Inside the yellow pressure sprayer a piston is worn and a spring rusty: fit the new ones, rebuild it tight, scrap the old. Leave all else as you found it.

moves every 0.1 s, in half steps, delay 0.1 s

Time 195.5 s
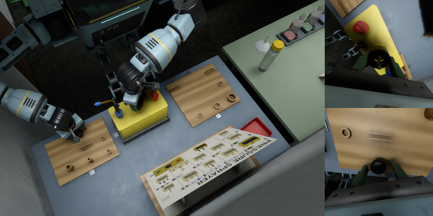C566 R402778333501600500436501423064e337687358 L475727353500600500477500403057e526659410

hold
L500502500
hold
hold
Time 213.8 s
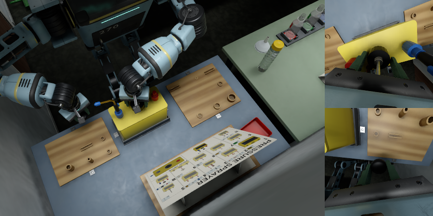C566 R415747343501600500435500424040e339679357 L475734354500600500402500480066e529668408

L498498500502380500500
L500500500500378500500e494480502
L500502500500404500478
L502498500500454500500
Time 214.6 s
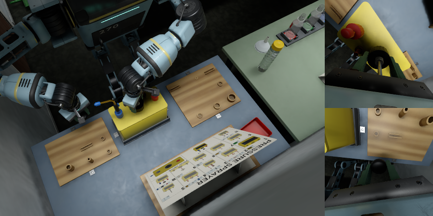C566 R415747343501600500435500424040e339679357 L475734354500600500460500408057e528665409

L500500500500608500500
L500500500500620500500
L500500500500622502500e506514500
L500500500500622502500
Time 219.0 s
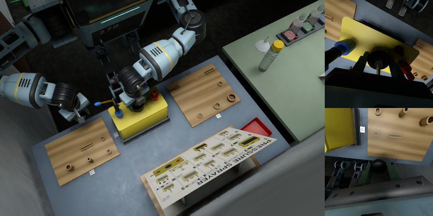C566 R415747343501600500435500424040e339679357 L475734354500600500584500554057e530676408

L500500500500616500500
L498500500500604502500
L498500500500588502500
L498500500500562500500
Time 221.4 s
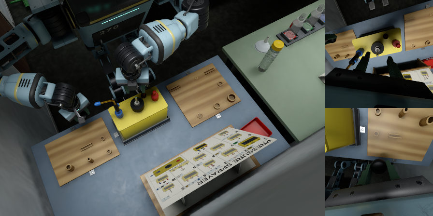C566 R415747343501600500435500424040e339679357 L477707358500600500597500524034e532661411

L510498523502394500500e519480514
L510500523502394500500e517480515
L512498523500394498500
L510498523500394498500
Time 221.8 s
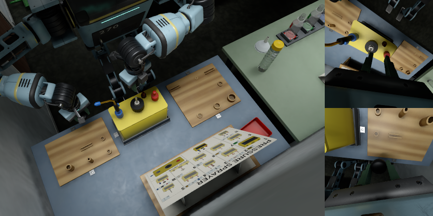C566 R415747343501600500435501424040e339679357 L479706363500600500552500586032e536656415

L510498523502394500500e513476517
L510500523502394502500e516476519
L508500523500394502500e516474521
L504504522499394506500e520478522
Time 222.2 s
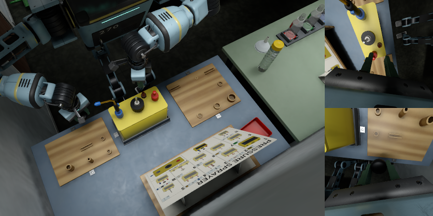C566 R415747343501600500435500424040e339679357 L481706368499600500476500597032e540651419

L500510522495394510500e526478528
L498516520489400513500e529480530
L494518519485406513500e525476532
L493522515481412514500e509462531
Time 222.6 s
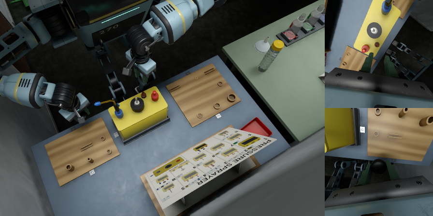C566 R415747343501600500435500424040e339679357 L481709372494599489417501555032e545646425

L495522512479416510500e492450529
L497524510480420506500e477452518
L498542500480420504500e460464499
L499562486480422500500
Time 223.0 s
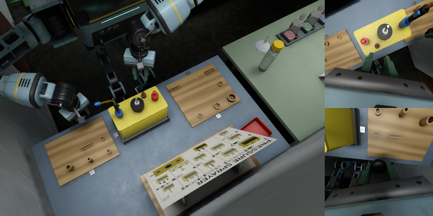C566 R415747343501600500435500424040e339679357 L480716374501596471400500498032e540636429

L500562480484438497500e447502466
L503546482490460499500e467518469
L503526488494480499500
L502510496
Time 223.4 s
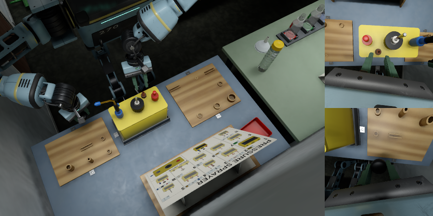C566 R415747343501600500435500424040e339679357 L480726370513593465406500466032e532638423

hold
hold
hold
L501512494
L505526488500500502500
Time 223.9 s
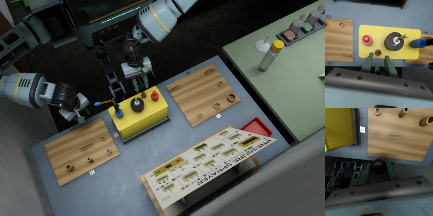C566 R415747343501600500435500424040e339679357 L480727370513593465406500466032e532639422

L505530486
L505524488
L501512494
L500504498
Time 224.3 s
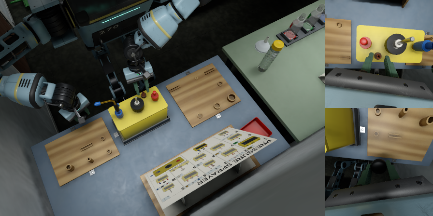C566 R415747343501600500435500424040e339679357 L481732367512593465406499466032e532642420

L500500500
L500500500500500500477
hold
hold
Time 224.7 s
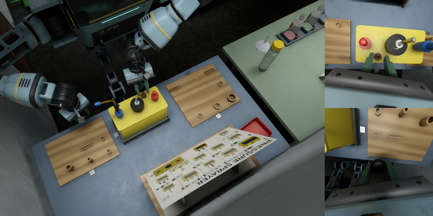C566 R415747343501600500435500424040e339679357 L481732367512593465406499466015e532642420

hold
hold
hold
L500500500500500500497
L500500500500500500497
L500500500500500500497
L500500500500500500497
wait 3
R515482509500496500500 L499476508
R532462521500490500500 L497450516
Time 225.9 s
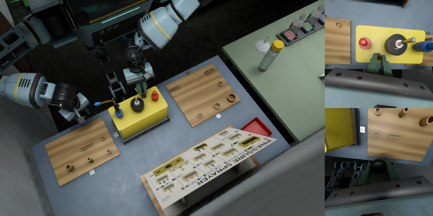C566 R416746344501600500436501423040e340679356 L481730368512593465406499466012e532641421

R553440534500484502500 L506432526e531480530
R568424541500482502500 L525428532e547482540
R578414542500482500500 L565446531e578504550
R580412540502484500500 L600468526e599522562
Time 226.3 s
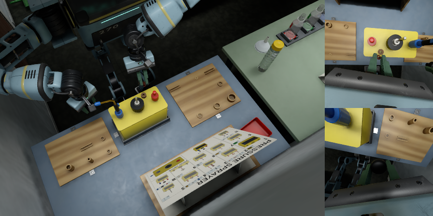C566 R430730352501600499446500416040e352670349 L487716374512593464406499466012e543638429

R579412536502486500500 L620484520e598526572
R579412530500488500500 L624490514e585520579
R582414521500488500500 L623502510502496500500e573522576
R589420513500488500500 L623514508502494500500e564530571
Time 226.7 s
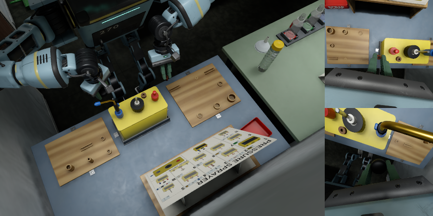C566 R447711358500600500455500411040e370658345 L513714377512593465406499465012e562643446

R602438496500486500500 L623532504500490500500e555538560
R609462479500482500500 L616548500500488498500e546542548
R607486465500480498500 L614558499500486498500e537544539
R597502458500480498500 L612560501500484500500e533544537
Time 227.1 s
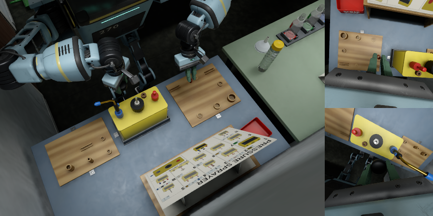C566 R469702355500600501466501406040e393652344 L538724378515593467409500458012e573652457

R571506464498486498500 L610558501500484500500e527540532
R544508476498492498500 L610558501500484498500
R519506488498496498500 L606556501500484498500
R506502496 L596550500500486498500
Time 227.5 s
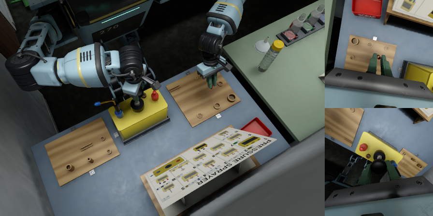C566 R480703350500600500473500404040e403654344 L562736378519593469415500447012e578661463

L570538500500490500500
L544524500500494500500e504512506
L520510500e500498502
L506502500e500498502
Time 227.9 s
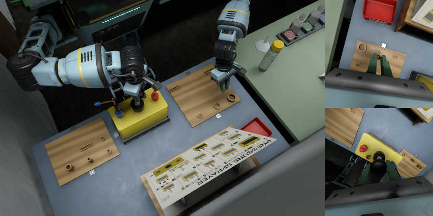C566 R481703350501600500474500404040e403654344 L573742378521593470418500443012e579665465

hold
hold
hold
R490508505
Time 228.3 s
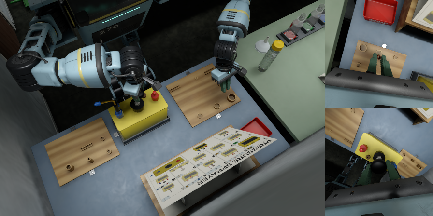C566 R481703350501600500473500404040e403654344 L573742378521593470418500443012e579665465

R481518510502498502500
R479520510
R483516507
R490512505
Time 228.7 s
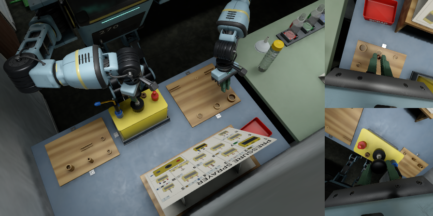C566 R477707352500600501474501403040e400655343 L573742377521593470418500443012e579665465

R496510502
R500508500
R500510500
R500512500
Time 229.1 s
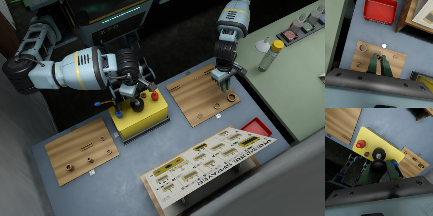C566 R476709352500600501474501403040e399656343 L573742378521593470418500443012e579665465

R500512500
hold
R500502500
Re498492502
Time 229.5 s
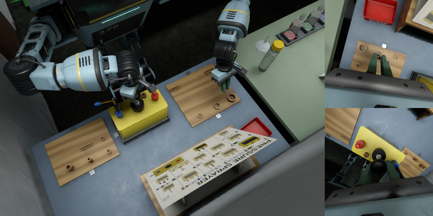C566 R476710352500600501474501403040e399657342 L573742378521593470418500443012e579665465

hold
hold
R498510500
R498520500
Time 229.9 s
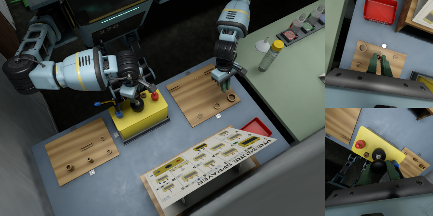C566 R476711352500600501474501403040e399657343 L573742378521593470418500443012e579665465

R498524500
R498522500
R498526500
R498532500
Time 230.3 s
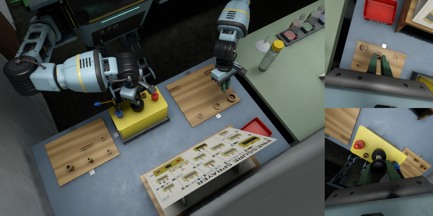C566 R476713352501600500474501403040e399658342 L573742378521593470418500443012e579665465

hold
R498532498500500502500
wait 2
R496522498
R496512498
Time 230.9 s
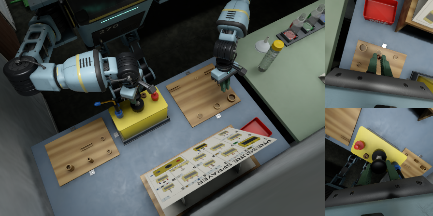C566 R476713352501600500474500403040e399658342 L573742378521593470418500443012e579665465

R496504498
R496496500
R498496500
hold
